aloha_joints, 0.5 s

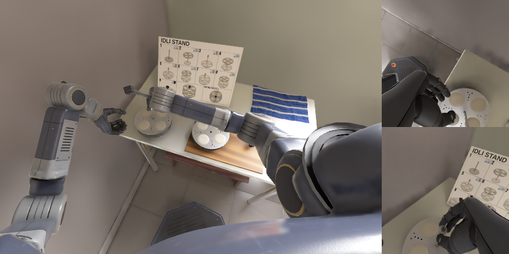R joints 19 48 -73 85 11 -70 89, 587 1 161, 19 38 -90, 93 -38 3, 11, tips 15 33 124, 21 60 126, 4 58 125, -12 53 122, -28 55 110. L joints 29 43 -49 88 40 -101 149, 546 118 182, 43 -66 -61, 28 -55 79, 27, tips 15 -26 125, 21 -68 126, 4 -67 125, -13 -68 122, -28 -70 109. Torso joints 643. Base. Camera 100 -22 710, 50 -17 -85, -32 -95 0
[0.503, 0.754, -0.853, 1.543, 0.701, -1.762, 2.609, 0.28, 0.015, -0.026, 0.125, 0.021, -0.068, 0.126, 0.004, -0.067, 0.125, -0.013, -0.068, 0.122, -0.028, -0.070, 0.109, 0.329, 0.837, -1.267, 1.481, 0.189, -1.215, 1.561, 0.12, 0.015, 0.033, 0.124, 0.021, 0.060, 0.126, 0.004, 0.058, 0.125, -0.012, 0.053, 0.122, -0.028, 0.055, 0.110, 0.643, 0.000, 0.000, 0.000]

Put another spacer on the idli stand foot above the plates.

[0.503, 0.752, -0.854, 1.543, 0.700, -1.760, 2.608, 0.27, 0.015, -0.026, 0.125, 0.021, -0.068, 0.126, 0.004, -0.067, 0.125, -0.012, -0.068, 0.122, -0.028, -0.069, 0.109, 0.334, 0.760, -1.323, 1.376, 0.105, -1.081, 1.606, 0.00, 0.015, 0.040, 0.122, 0.021, 0.055, 0.124, 0.004, 0.054, 0.124, -0.012, 0.053, 0.122, -0.028, 0.055, 0.110, 0.644, 0.000, 0.000, 0.000]
